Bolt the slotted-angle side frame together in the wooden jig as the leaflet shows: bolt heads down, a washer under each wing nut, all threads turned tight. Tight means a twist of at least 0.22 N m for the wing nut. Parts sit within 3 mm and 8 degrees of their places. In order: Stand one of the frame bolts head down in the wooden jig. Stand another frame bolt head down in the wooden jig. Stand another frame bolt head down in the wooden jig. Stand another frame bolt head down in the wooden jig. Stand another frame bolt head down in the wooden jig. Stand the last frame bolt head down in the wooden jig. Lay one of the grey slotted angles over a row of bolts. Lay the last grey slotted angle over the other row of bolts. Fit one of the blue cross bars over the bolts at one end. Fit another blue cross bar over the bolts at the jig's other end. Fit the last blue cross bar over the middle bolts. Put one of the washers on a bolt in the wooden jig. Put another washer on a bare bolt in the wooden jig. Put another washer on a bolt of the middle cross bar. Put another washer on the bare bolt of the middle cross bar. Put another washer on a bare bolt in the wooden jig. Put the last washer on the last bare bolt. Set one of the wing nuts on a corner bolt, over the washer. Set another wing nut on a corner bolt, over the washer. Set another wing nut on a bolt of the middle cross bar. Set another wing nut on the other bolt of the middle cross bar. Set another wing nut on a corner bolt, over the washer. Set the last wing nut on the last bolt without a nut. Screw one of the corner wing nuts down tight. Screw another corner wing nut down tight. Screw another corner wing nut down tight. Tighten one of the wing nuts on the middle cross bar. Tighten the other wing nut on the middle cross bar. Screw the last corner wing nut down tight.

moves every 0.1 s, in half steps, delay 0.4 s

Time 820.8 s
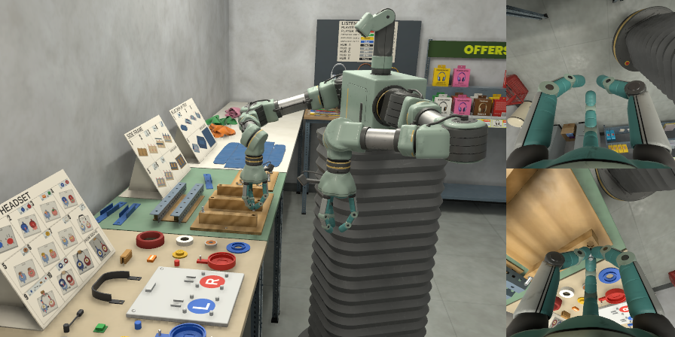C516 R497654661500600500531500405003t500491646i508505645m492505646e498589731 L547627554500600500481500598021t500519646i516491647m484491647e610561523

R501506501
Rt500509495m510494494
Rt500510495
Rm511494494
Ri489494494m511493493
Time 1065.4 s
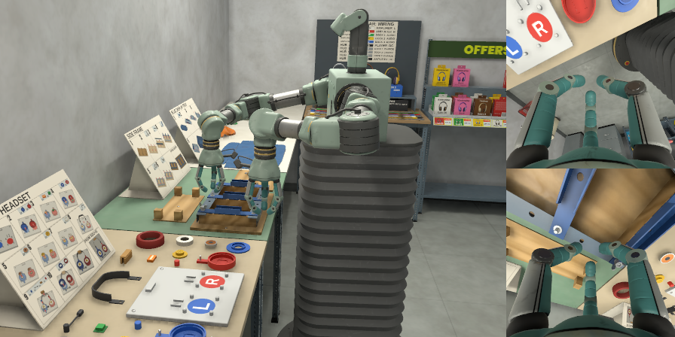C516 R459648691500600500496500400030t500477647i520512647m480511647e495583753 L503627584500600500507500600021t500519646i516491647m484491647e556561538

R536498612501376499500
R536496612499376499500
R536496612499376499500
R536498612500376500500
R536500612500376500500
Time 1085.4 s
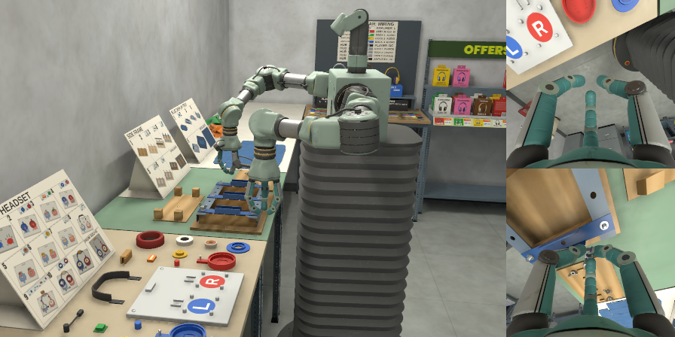C516 R472648743500600500449500586013t500484647i510506647m487507647e512560794 L503627584500600500507500600021t500519646i516491647m484491647e556561538

R470514415499446501500
R478514441499462501500
R489508468499478501500
hold
hold
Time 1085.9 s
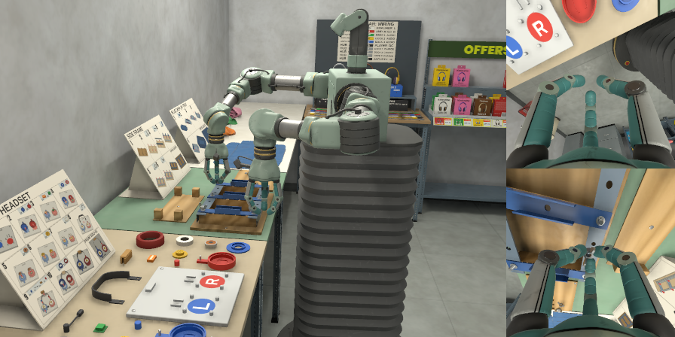C516 R461649714500600500409500541013t500484646i510507647m486507647e496561767 L503627584500600500507500600021t500519646i516491647m484491647e556561538

hold
hold
hold
Ri499499499m506496497
R502498504
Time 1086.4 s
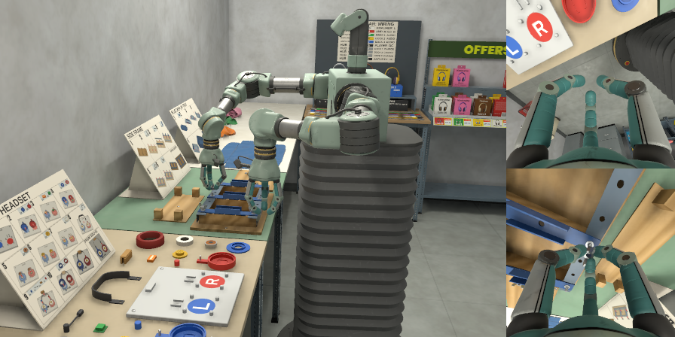C516 R458652705500600500403500524013t500484646i510507647m486507647e494563759 L503627584500600500507500600021t500519646i516491647m484491647e556561538

R503498506
hold
hold
R503496503
hold
hold
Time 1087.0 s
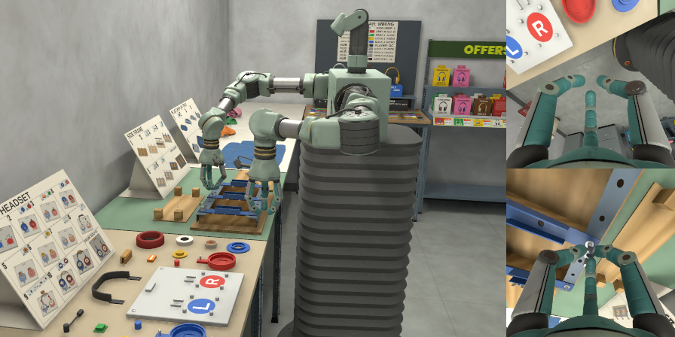C516 R458652706500600499403500524013t500484646i511507647m487508647e494563759 L503627584500600500507500600021t500519646i516491647m484491647e556561538

R500504500
R499512499
R500520497
R500518500
R501512501
R503504503500500500500
hold
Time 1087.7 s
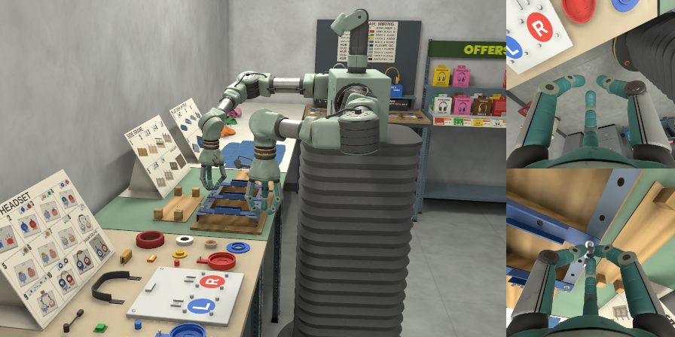C516 R458653706500600499403500524013t500484646i511506647m487508647e494563759 L503627584500600500507500600021t500519646i516491647m484491647e556561538

hold
R501502501
R501506501500508500500
R503506503500546500500
R502502504500590500500
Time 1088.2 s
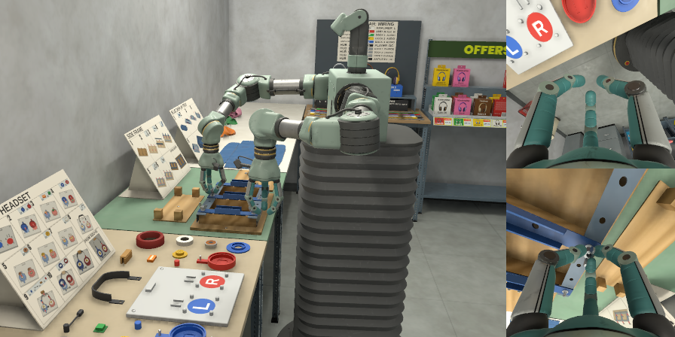C516 R457655705500600500403500524013t500484646i511506647m487508647e494565758 L503627584500600500507500600021t500519646i516491647m484491647e556561538

R502498507500620500500
R502498507500632500500
R503498506501634501500
R503498506501634501500m502494497
R504498504500634500500
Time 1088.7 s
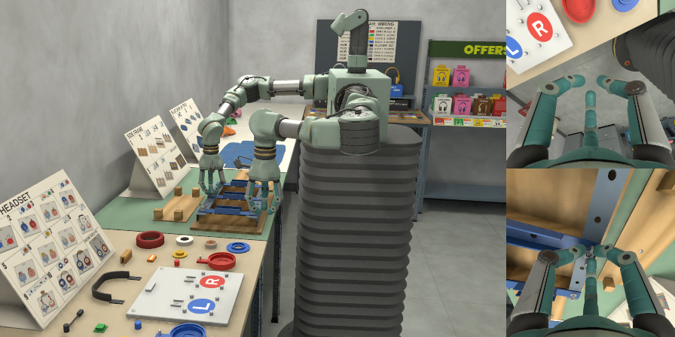C516 R457657705500600500412500547013t500484646i511506647m488508647e494567758 L503627584500600500507500600021t500519646i516491647m484491647e556561538

R504498504499634501500
R504498504500636500500
R504498504500636500500
R506498503500634500500
R504498501501634501500
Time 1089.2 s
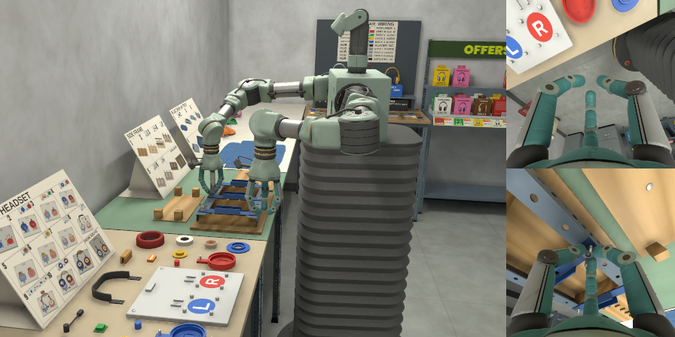C516 R458657706500600500494500600013t500483647i510506646m489508646e495571760 L503627584500600500507500600021t500519646i516491647m484491647e556561538

R504498501501634501500
R504498501500634500500
R504498501500634500500
R504498498500636500500
R503498500500636500500
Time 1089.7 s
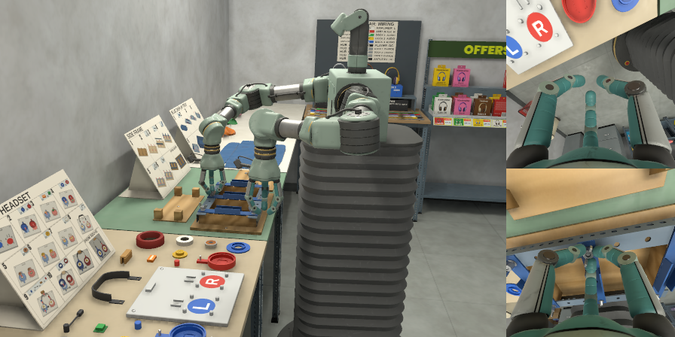C516 R458657706500600500583500556013t500483647i510507646m488508646e496576763 L503627584500600500507500600021t500519646i516491647m484491647e556561538

R503498500500634500500
R503498500500634500500
R501498499500634500500
R501498499500636500500
R500498500500634500500
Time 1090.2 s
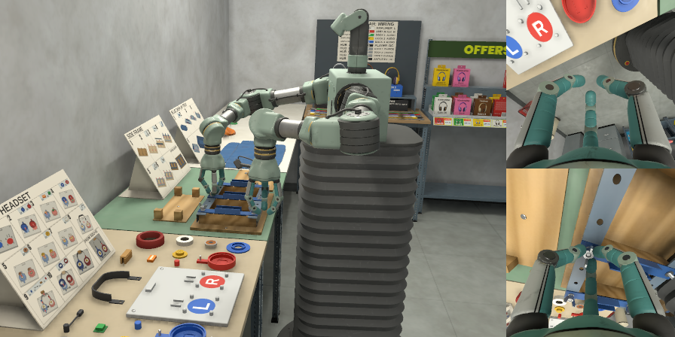C516 R459657706500600500590500456013t500484646i510507646m488508646e497582763 L503627584500600500507500600021t500519646i516491647m484491647e556561538

R500498500500634500500
R500498500500634500500i499498499m503494498
R499498501500634500500
R499498501500626500500
R501498501500588500500
